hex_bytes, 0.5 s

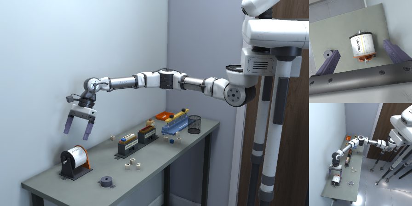R -332 527 1265, -28 87 -41, -83 -1 55, 106. Base. Camera 704, 0 29 96, 100 -1 0

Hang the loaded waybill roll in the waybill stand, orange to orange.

done
